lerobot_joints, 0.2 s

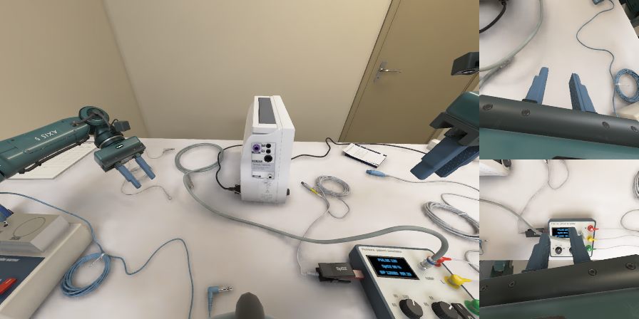R joints 137 71 -99 120 -65 105 41, 344 -299 259, 18 3 -98, 19 -98 0, 30. L joints 86 57 -83 70 -49 102 -99, 465 297 106, -33 -62 -71, -88 48 -1, 34. Torso joints 228. Base. Camera 118 4 424, 82 4 -57, 5 -100 0
{"right_j1.pos": 137.3, "right_j2.pos": 71.5, "right_j3.pos": -99.0, "right_j4.pos": 120.0, "right_j5.pos": -65.3, "right_j6.pos": 104.9, "right_j7.pos": 40.5, "right_grip.pos": 27, "left_j1.pos": 85.7, "left_j2.pos": 56.6, "left_j3.pos": -82.7, "left_j4.pos": 70.3, "left_j5.pos": -49.3, "left_j6.pos": 101.8, "left_j7.pos": -99.4, "left_grip.pos": 31, "t1.pos": 227.7, "forward.pos": 0.0, "left.pos": 0.0, "turn_left.pos": 0.0}

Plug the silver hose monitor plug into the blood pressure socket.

{"right_j1.pos": 137.4, "right_j2.pos": 71.5, "right_j3.pos": -99.0, "right_j4.pos": 120.0, "right_j5.pos": -65.2, "right_j6.pos": 104.9, "right_j7.pos": 40.6, "right_grip.pos": 27, "left_j1.pos": 88.7, "left_j2.pos": 41.6, "left_j3.pos": -84.7, "left_j4.pos": 57.9, "left_j5.pos": -59.4, "left_j6.pos": 108.0, "left_j7.pos": -110.6, "left_grip.pos": 31, "t1.pos": 227.7, "forward.pos": 0.0, "left.pos": 0.1, "turn_left.pos": 0.0}
